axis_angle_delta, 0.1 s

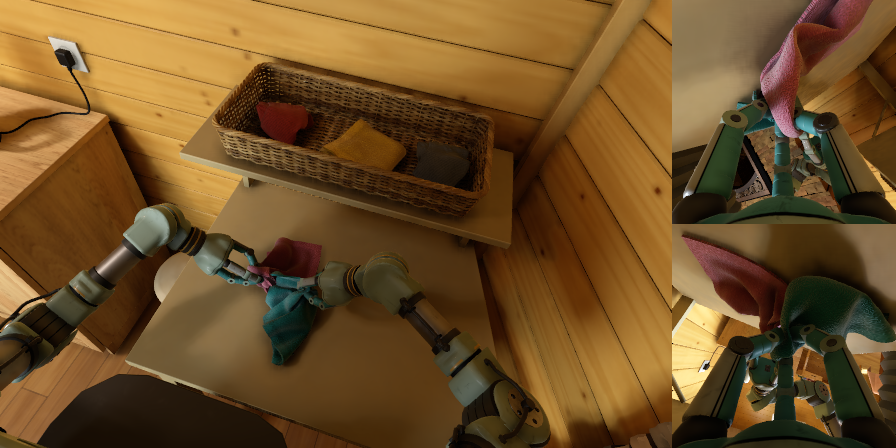R 527 -43 91, 12 66 -74, -98 17 0, 3, tips 0 -6 147, 10 8 147, -7 7 148. L 528 81 73, 13 -77 -62, 99 4 16, 6, tips 0 5 147, 11 -8 148, -10 -8 148. Base. Camera 118 -174 874, 60 13 -79, 29 -95 7

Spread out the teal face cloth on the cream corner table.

right position: 0.0 -0.9 0.1; gripper: 5.2; thumb: 0.0 3.5 -2.8; index: -3.9 -2.5 -4.2; middle: 4.1 -2.6 -4.5
left position: 0.0 0.1 0.0; gripper: 5.0; thumb: 0.0 -3.5 -2.9; index: -4.0 2.5 -4.2; middle: 4.1 2.6 -4.3
base: 0.0 0.0 0.0
